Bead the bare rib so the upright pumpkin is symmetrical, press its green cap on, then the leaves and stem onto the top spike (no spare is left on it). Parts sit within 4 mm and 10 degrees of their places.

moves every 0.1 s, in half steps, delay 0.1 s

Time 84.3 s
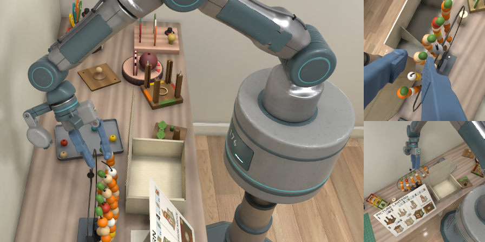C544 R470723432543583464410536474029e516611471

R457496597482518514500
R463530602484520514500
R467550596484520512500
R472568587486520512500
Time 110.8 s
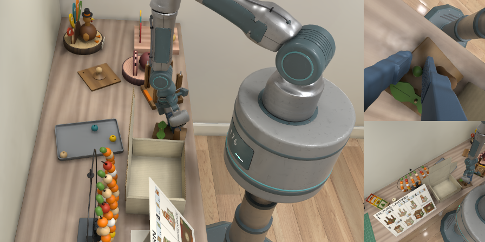C544 R527799540528596498534488407022e516643538

hold
hold
hold
R503472499
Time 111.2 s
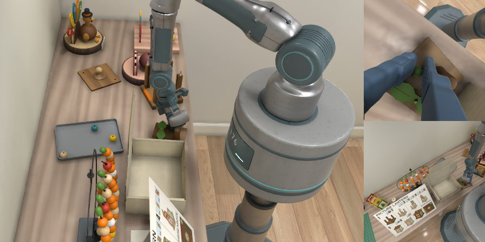C544 R527799540528596498534488407015e516643538

R501442498
R500412496502502501500
R500396489503504497500
R498386480506506496500
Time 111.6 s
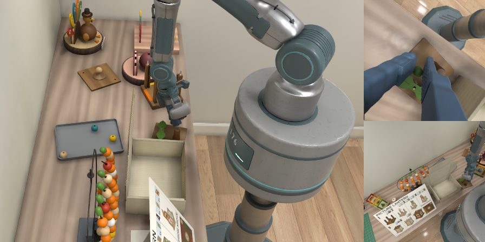C544 R527787540528596499534489407015e518633537

R495384468506508496500
R497386456506510496500
R497386450506512496500
R494390443508514494500
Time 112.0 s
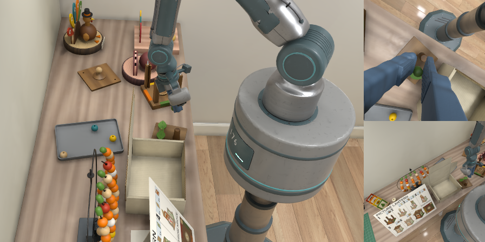C544 R526764533530595501528493404015e524612526

R488394438508514494500
R483398433508514494500
R480402429508514494500
R474408423509514494500
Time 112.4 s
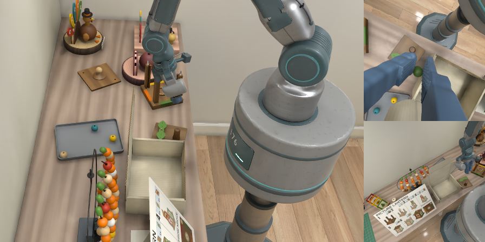C544 R523743521533594504519498402015e531595511

R468414419509514494500
R460418415509516491500
R458424414509516491500
R453428412509516491500
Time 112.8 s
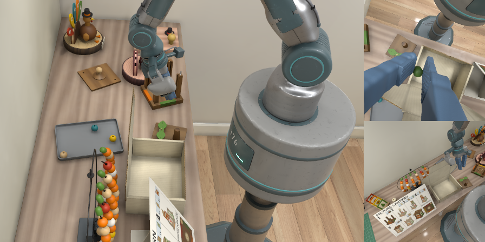C544 R516727505538592508509505401015e538585496

R452432410510516492500
R449438405510518492500
R447444403512518494500
R445452402512518493500
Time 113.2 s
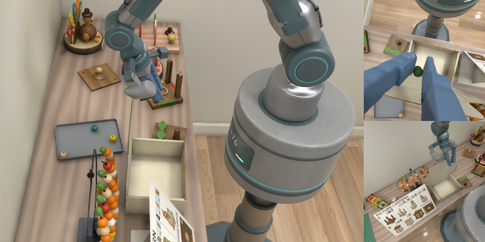C544 R506714487543590510498512401015e540583485

R442460400513518492500
R439474398513520492500
R438486396513520493500
R438502398513520495500
